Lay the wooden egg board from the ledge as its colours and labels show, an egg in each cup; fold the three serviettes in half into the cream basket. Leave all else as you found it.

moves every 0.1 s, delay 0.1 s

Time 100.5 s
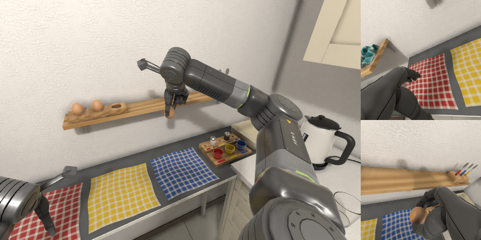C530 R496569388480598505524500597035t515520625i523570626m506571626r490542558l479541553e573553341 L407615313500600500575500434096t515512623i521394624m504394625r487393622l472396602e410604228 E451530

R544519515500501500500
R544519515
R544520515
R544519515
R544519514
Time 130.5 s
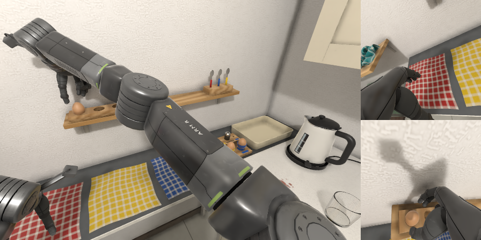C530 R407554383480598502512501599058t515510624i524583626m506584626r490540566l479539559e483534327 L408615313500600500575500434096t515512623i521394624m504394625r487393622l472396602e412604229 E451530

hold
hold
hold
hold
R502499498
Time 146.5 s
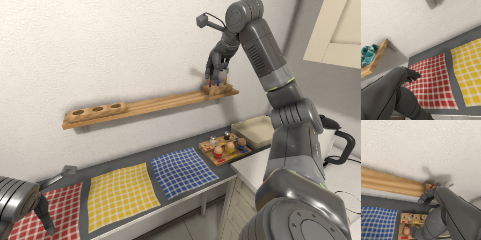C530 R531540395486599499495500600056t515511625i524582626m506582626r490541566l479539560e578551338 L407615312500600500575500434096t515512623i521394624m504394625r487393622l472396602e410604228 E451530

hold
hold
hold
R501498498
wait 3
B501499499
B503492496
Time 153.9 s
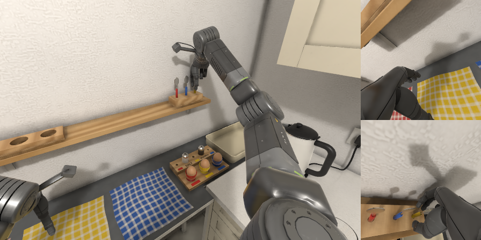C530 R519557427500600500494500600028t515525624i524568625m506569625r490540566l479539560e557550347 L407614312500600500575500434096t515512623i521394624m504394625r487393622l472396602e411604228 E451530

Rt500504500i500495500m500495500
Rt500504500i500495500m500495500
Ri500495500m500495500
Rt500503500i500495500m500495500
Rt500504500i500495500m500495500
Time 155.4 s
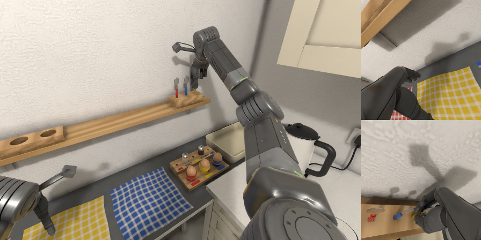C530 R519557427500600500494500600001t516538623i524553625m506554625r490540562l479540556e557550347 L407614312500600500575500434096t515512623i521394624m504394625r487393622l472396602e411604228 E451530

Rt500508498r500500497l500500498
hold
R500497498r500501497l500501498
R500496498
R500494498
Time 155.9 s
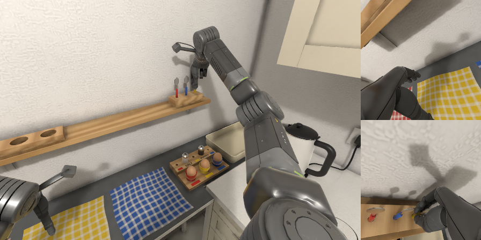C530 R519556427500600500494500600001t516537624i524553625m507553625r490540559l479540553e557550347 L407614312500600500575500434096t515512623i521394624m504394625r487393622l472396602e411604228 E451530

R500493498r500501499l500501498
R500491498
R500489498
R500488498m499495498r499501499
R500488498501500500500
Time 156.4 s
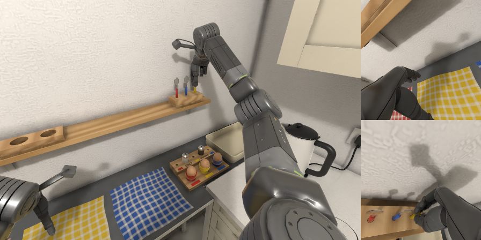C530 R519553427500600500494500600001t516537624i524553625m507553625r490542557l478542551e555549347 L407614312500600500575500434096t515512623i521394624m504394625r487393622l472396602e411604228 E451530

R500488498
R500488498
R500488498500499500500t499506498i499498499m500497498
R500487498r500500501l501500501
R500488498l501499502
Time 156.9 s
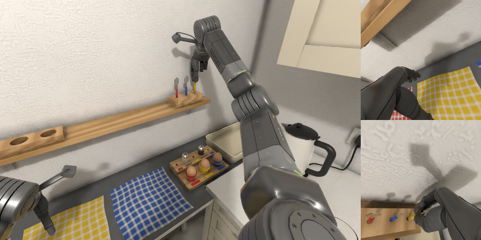C530 R519548427500600500493500600001t516537624i523553625m506553625r490542556l478542551e552545348 L407614312500600500575500434096t515512623i521394624m504394625r487393622l472396602e411604228 E451530

R500491497i500497499r500500502
R501494498
R501497498
hold
hold
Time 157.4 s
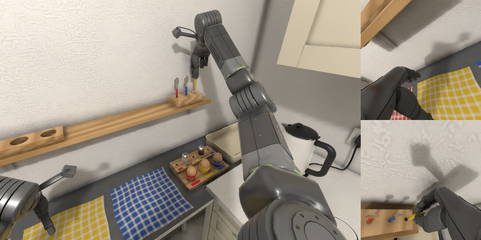C530 R519545427500600500493500600001t515537624i524553625m507553625r490542558l479541553e551544348 L407614312500600500575500434096t515512623i521394624m504394625r487393622l472396602e411604228 E451530

R502499494m499496498
R504499489t500507498r500500499
R508499484
R510499479i499497499l500501499
R512500474m500495498
R514501469
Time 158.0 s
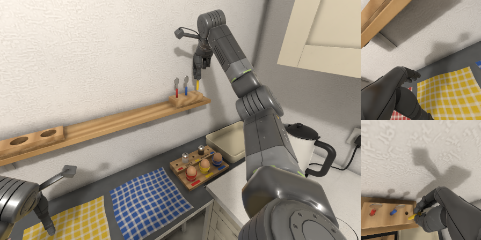C530 R522545421500600501493499600000t515538624i524553625m506553625r490542558l478541552e560548346 L407614312500600500575500434096t515512623i521394624m504394625r487393622l472396602e411604228 E451530

R516502464t500507498r500501499
R517505460
R515512461r500501499l500500499
R512521465499501500500
R505532473
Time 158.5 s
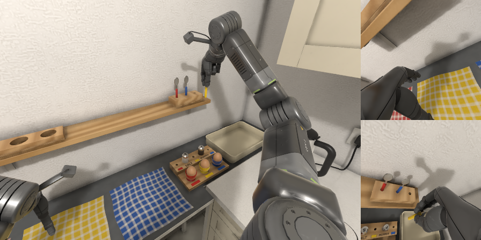C530 R530549403500600501493499600000t515538624i524552625m506553625r490543557l478542551e578553339 L407614312500600500575500434096t515512623i521394624m504394625r487393622l472396602e410604228 E451530

R499539482
R494542489
R493542493
R492543494
R492543495
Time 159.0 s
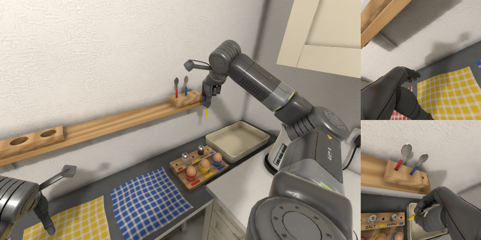C530 R529570396501600500494500600000t515538624i524552625m506553625r490543556l478542551e589554330 L407614312500600500575500434096t515512623i521394624m504394625r487393622l472396602e410604228 E451530

R492542494
R492542495
R490542497
R488542501
R485539508
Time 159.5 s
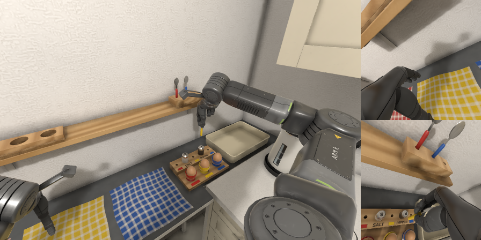C530 R524593395500600500494500600000t515538624i524552625m506553625r490543556l478542551e591554328 L407614313500600500575500434096t515512623i521394624m504394625r487393622l472396602e410604228 E451530

R483536513
R487535511
R493533505
R498530501
R500526499
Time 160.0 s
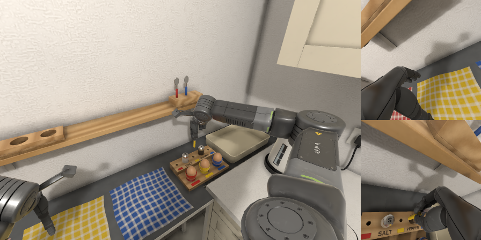C530 R518611399500600500494500600000t515538624i524552625m506553625r490543556l478542551e587557332 L407614312500600500575500434096t515512623i521394624m504394625r487393622l472396602e411604228 E451530

R500522498
R500517498
R500513499
R500509499
hold
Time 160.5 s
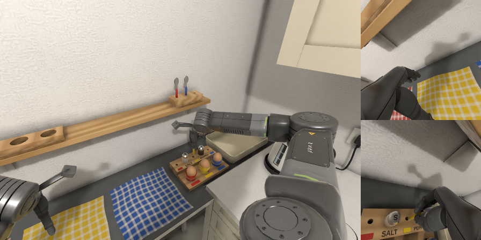C530 R518622400500600500494500600000t515538624i524552625m506553625r490543556l478542551e586558333 L407614312500600500575500434096t515512623i521394624m504394625r487393622l472396602e410604228 E451530

R500500498
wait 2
R500499499
R499500499500499500500
R499502499
R499502499
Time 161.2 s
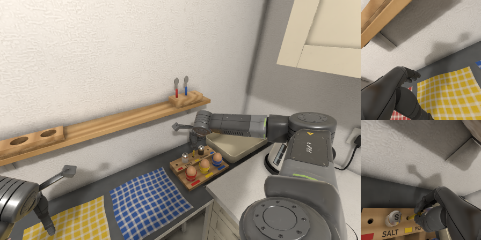C530 R518623400500600500493500600000t515538624i524552625m506553625r490543556l478542551e586558333 L407614312500600500575500434096t515512623i521394624m504394625r487393622l472396602e410604228 E451530

R500502499
R500502499
R500502499
R500502499
R500502499
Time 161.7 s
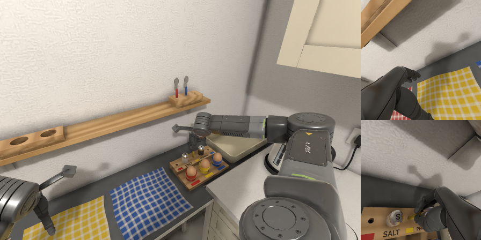C530 R518625400500600500493500600000t515538624i524552625m506553625r490543556l478542551e585559333 L407614312500600500575500434096t515512623i521394624m504394625r487393622l472396602e410604228 E451530

R500502499
R500502499
R500502498
R499502498
R499502498
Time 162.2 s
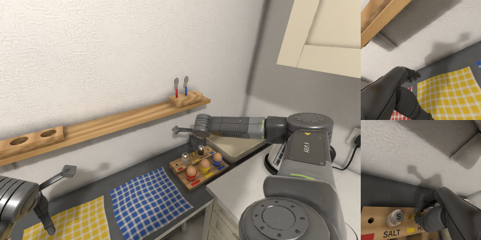C530 R518627400500600500493500600000t515538624i524552625m506553625r490543556l478542551e585559334 L407614312500600500575500434096t515512623i521394624m504394625r487393622l472396602e410604228 E451530

R500502499
R500502499
R500502499
R500502498
R500502498
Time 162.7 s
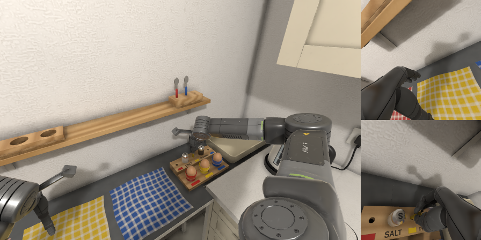C530 R518629400500600500493500600000t515538624i524552625m506553625r490543556l478542551e585559334 L407614312500600500575500434096t515512623i521394624m504394625r487393622l472396602e410604228 E451530

R500502498
R500502499
R500502499
R500502499
R500502499
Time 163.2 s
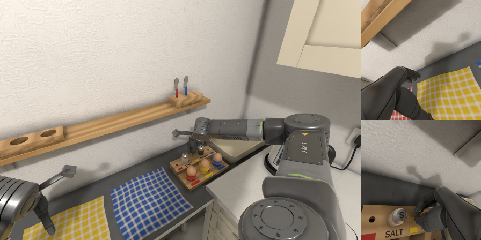C530 R518630400500600500493500600000t515538624i524552625m506553625r490543556l478542551e584560334 L407614312500600500575500434096t515512623i521394624m504394625r487393622l472396602e410604228 E451530

R500502498
R500503498
R500498499
hold
hold
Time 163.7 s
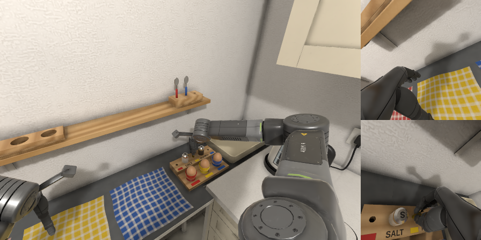C530 R518631400500600500493500600000t515538624i524552625m506553625r490543556l478542551e584560335 L407614313500600500575500434096t515512623i521394624m504394625r487393622l472396602e411604229 E451530

hold
hold
hold
R500499498t500506498i499498499m500498498l500500501
Rt500498499i500505500m500505499r500498503l501498502
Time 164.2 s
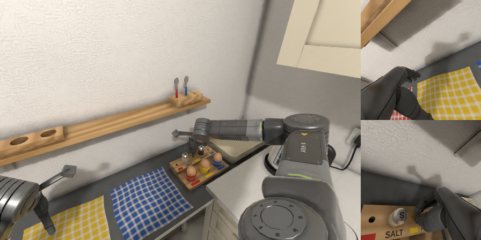C530 R518631400500600500493500600000t515538624i524552625m506553625r490543556l478542551e584560334 L407614313500600500575500434096t515512623i521394624m504394625r487393622l472396602e410604228 E451530

Rt500490500i500514501m500513500r500496505l500499504
Rt499487500i500514500m500514500r500497506l501499505
Rt500489501i500512500m500511501r500499506l500499503
Rr500501504l500500502
Ri500502500r500500502l500500502
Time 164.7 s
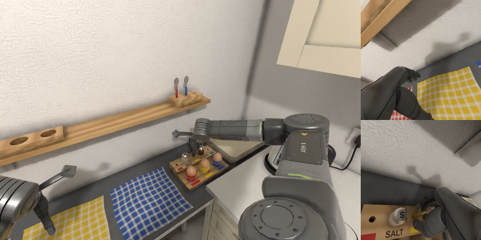C530 R518631400500600500493500600026t515526624i524567625m506568625r490540563l478540556e584560334 L407614312500600500575500434096t515512623i521394624m504394625r487393622l472396602e410604228 E451530

Rr500500501
Rr500500501
Rl501500501
hold
hold
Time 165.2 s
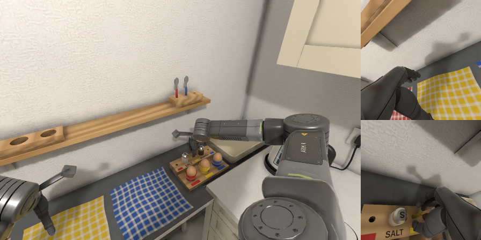C530 R518631400500600500493500600031t515524624i524569625m506570626r490540566l479540559e584560334 L407614312500600500575500434096t515512623i521394624m504394625r487393622l472396602e410604228 E451530

Rl500499501
R500498498
R500495498
R501492499500500501500
R501488499
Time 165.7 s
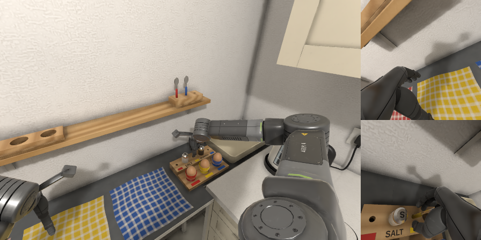C530 R518630400500600500493500600031t515524624i524569625m506570626r490540566l479539560e585559334 L407614312500600500575500434096t515512623i521394624m504394625r487393622l472396602e410604228 E451530

R501485498
R500481498
R500477499
R500476499
R500476499
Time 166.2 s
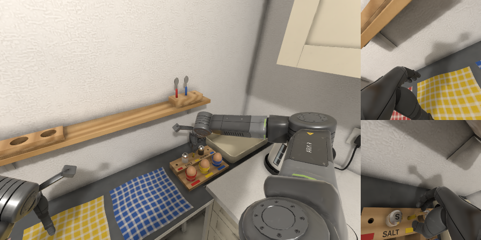C530 R518622400499600500493500600031t515524624i524569625m506570626r490540566l479539560e586558333 L407614312500600500575500434096t515512623i521394624m504394625r487393622l472396602e410604228 E451530

R500476499
R500477499
R500485498
hold
hold
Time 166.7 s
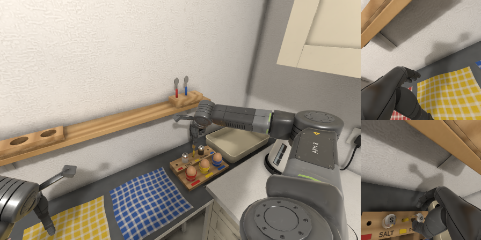C530 R518612400499600500493500600031t515524624i524569625m506570626r490540566l479539560e587557332 L407614312500600500575500434096t515512623i521394624m504394625r487393622l472396602e410604228 E451530

hold
R501488497
R503476495
R508462489500501500500
R513455483
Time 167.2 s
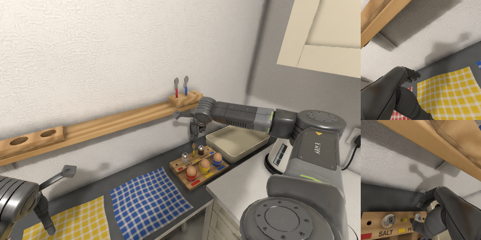C530 R519607399499600500493500600031t515524624i524569625m506570626r490540566l479539560e589555330 L407614312500600500575500434096t515512623i521394624m504394625r487393622l472396602e410604228 E451530

R514450482
R512448485500500499500
R507446492
R502445498
R499444501
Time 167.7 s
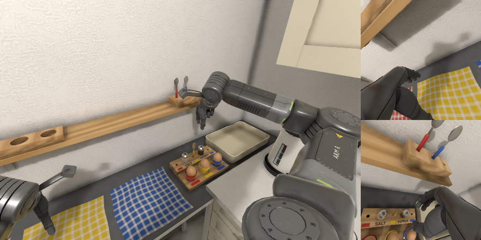C530 R525581393500600500494500600031t515524624i524569625m506570626r490540566l479539560e591553329 L407614313500600500575500434096t515512623i521394624m504394625r487393622l472396602e410604229 E451530

R499444502
R500444501
R500444502
R497445504e462494524 Le501500501
R494448509
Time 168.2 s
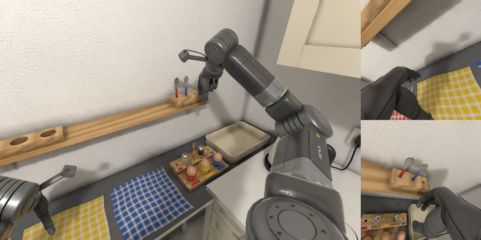C530 R525553394500600500494500600031t515524624i524569625m506570626r490540566l479539560e576555340 L407614312500600500575500434096t515512623i521394624m504394625r487393622l472396602e410604228 E451530

R487455520
R480467531
R476482536
R476493536
R479499533
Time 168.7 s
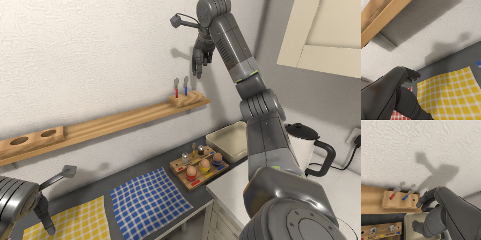C530 R517537407500600499494501600031t515524624i524569625m506570626r490540566l479539560e553546348 L407614312500600500575500434096t515512623i521394624m504394625r487393622l472396602e411604228 E451530

R482500529
R486503522
R490508515
R495511508
R499510502
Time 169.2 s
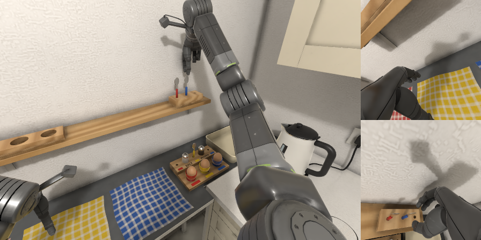C530 R509539420500600499494501600031t515524624i524569625m506570626r490540566l479539560e544543349 L407614312500600500575500434096t515512623i521394624m504394625r487393622l472396602e411605228 E451530

hold
R501501498
hold
hold
hold
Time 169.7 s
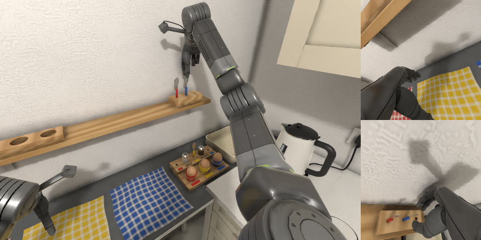C530 R509541420500600500494500600031t515524624i524569625m506570626r490540566l479539560e545545349 L407614312500600500575500434096t515512623i521394624m504394625r487393622l472396602e411605228 E451530

R499502498
R499506498
R500510498
R500513498
R500515498
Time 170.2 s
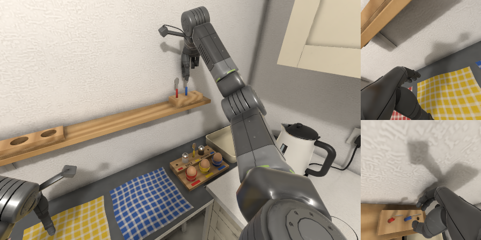C530 R509545420500600500494500600031t515524624i524569625m506570626r490540566l479539560e547548349 L407614312500600500575500434096t515512623i521394624m504394625r487393622l472396602e411605228 E451530

R500515498e512510498
R500515498
R501515498
R500513498500499500500
R500510498
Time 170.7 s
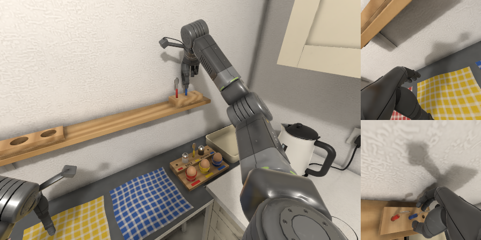C530 R509554420500600500494500600031t515524624i524569625m506570626r490540566l479539560e552552349 L407614312500600500575500434096t515512623i521394624m504394625r487393622l472396602e411605228 E451530

R500508498
R500505498
R500502498
hold
hold
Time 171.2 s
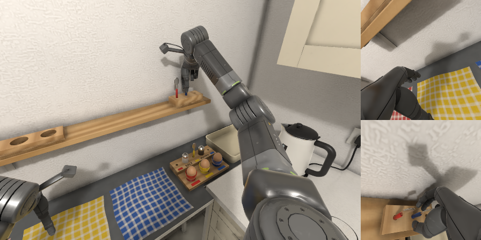C530 R509557420500600500493500600031t515524624i524569625m506570626r490540566l479539560e553554348 L407614312500600500575500434096t515512623i521394624m504394625r487393622l472396602e411605228 E451530

hold
Rt500505500i500495500m500494500
hold
Rt500505500i500495500m500494500
Rt500505500i500495500m500494500
Ri500495500m500494500
Rt499505500i500494500m500494500
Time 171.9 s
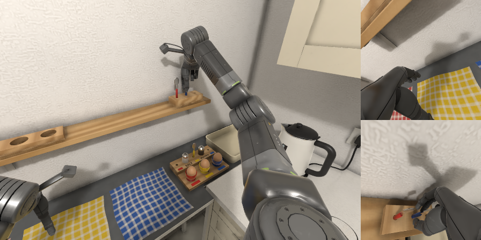C530 R509557420500600500493500600016t516531625i524562626m506561626r490540566l479539560e553554348 L407614312500600500575500434096t515512623i521394624m504394625r487393622l472396602e411605228 E451530

Rt499505500i500494500m500494500
Rt500505500i500494500m500494500
Rt500505500i500494500m500494500
Rt500501500i500497500m500498499
Rt500505498i499498499m500498498r500500499l500500499
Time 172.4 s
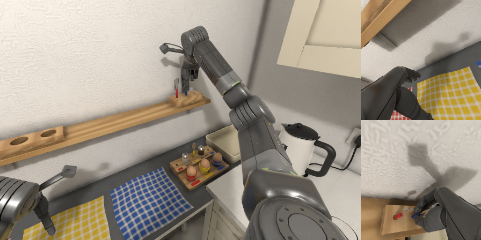C530 R509557420500600500493500600003t515536625i524554626m506554626r490540566l479539560e553554348 L407614312500600500575500434096t515512623i521394624m504394625r487393622l472396602e411605228 E451530

Rt501508497i499498498m500497497r500500497l501500497
Rt501507498i499499499
Rt500507498i499497499m500495498r500500497l501501497
Ri499496499r500500497
Rr500500497l500501498
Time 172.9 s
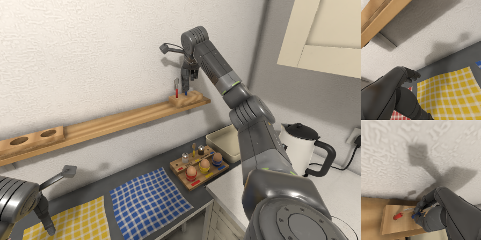C530 R509557420500600500493500600001t515538624i524554626m506553625r490540563l479539556e553554348 L407614312500600500575500434096t515512623i521394624m504394625r487393622l472396602e411605228 E451530

hold
hold
R500496498r500501499l500501499
R500495498
R500493498
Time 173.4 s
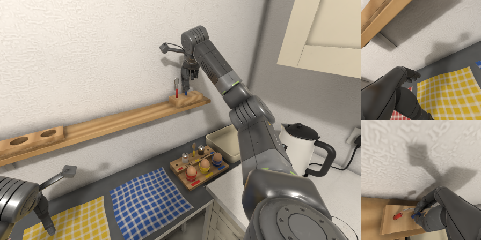C530 R508556420500600500493500600001t515538624i524554626m506553625r490541560l479541554e553554348 L407614312500600500575500434096t515512623i521394624m504394625r487393622l472396602e411605228 E451530

R500491498r500501499
R500488498
R500487498
R500487498
R500487498501501501500
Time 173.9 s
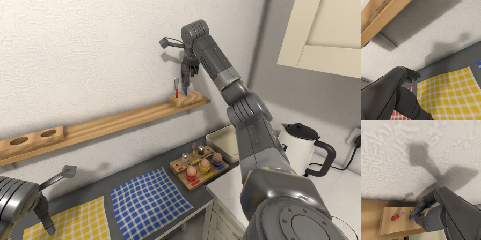C530 R509551420500600500493500600001t515538624i524554626m506553625r490542559l479541554e550551349 L407614312500600500575500434096t515512623i521394624m504394625r487393622l472396602e411605228 E451530

R500486498
R501487498
R500491498
R500496498
hold
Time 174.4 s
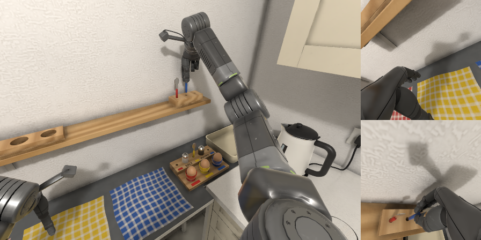C530 R509547420499600500494500600001t515538624i524554626m506553625r490542559l479541554e549549349 L407614312500600500575500434096t515512623i521394624m504394625r487393622l472396602e411605228 E451530

hold
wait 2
Rt498506498i500497499m500496499
hold
hold
R503494495499499500500
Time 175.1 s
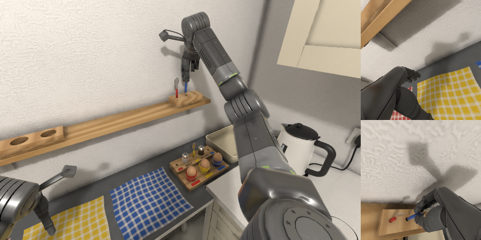C530 R509547420499600501494499600001t514538624i524553625m507553626r490542559l479541554e549549349 L407614312500600500575500434096t515512623i521394624m504394625r487393622l472396602e411605228 E451530

R506490490
R512491483
R518497476500500499500t500507498i499498499m499495497
R525501469
R529503465500500500500r499501499l500500499
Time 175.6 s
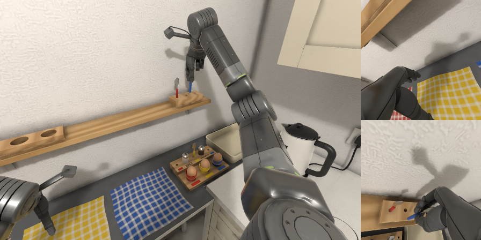C530 R516545411500600500493500600000t514538624i524553625m506553626r490542559l479541554e557551347 L407614312500600500575500434096t515512623i521394624m504394625r487393622l472396602e411605228 E451530

R532507464t501508497i499497499m500495497
R532513466t501509497r500501498l500500498
R529523476m500495498
R525533487t500508498i499496499r500501498l500501499
R520541498
